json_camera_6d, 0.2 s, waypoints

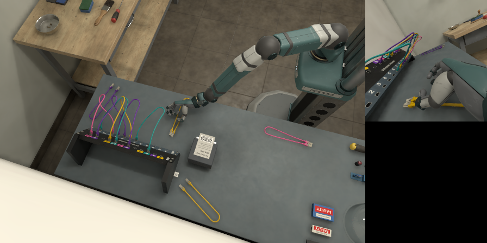R -51 -13 1315, -49 87 8, -83 -49 26, 21, tips 17 22 106, 17 72 108, 6 43 74. Base. Camera 2090, -5 -38 -93
{"arm": {"position": [-0.051, -0.013, 1.315], "rotation": [-0.267, -0.064, -0.962, -0.831, -0.491, 0.263], "gripper": 0.021, "thumb": [0.017, 0.022, 0.106], "index": [0.017, 0.072, 0.108], "middle": [0.006, 0.043, 0.074]}, "base": [0.000, 0.000, 0.000]}

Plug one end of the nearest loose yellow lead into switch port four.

{"arm": {"position": [-0.051, -0.015, 1.316], "rotation": [-0.263, -0.076, -0.962, -0.827, -0.495, 0.265], "gripper": 0.021, "thumb": [0.017, 0.021, 0.107], "index": [0.017, 0.072, 0.108], "middle": [0.006, 0.044, 0.075]}, "base": [0.000, 0.000, -0.001]}
